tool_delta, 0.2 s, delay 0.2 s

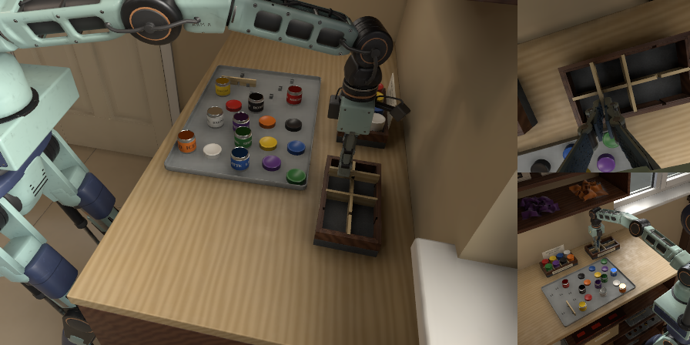R 202 564 620, 3 100 -1, -22 0 -97, 5. Base. Camera 637, 2 69 73, 100 -3 0

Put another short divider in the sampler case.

R499499517500500500495 B500500500
